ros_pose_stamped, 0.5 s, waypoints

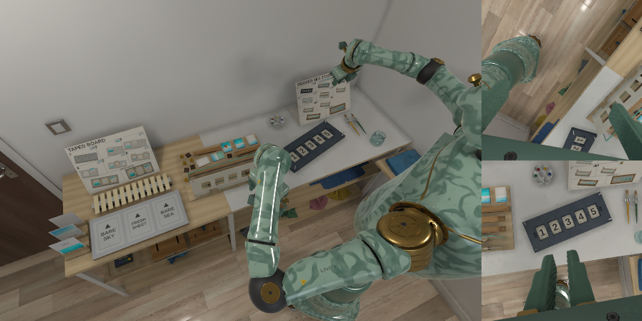R 530 -290 647, 31 -24 -92, -26 -95 16, 14. L 348 325 637, 1 0 -100, 100 2 1, 110. Base. Camera 116 632 1382, 43 -38 -82, -67 -74 -1
right_pose: {position: {x: 0.5300, y: -0.2898, z: 0.6469}, orientation: {x: 0.973, y: -0.116, z: 0.171, w: 0.102}}
right_gripper: {position: 0.0136}
left_pose: {position: {x: 0.3481, y: 0.3251, z: 0.6367}, orientation: {x: 0.701, y: 0.713, z: 0.004, w: 0.001}}
left_gripper: {position: 0.1100}
base: {forward: 0.0000, left: 0.0000, turn_left: 0.000}

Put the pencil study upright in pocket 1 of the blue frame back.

right_pose: {position: {x: 0.5295, y: -0.2899, z: 0.6469}, orientation: {x: 0.973, y: -0.116, z: 0.171, w: 0.102}}
left_pose: {position: {x: 0.3479, y: 0.3250, z: 0.6368}, orientation: {x: 0.701, y: 0.713, z: 0.004, w: 0.001}}
base: {forward: 0.0502, left: 0.0411, turn_left: 0.015}
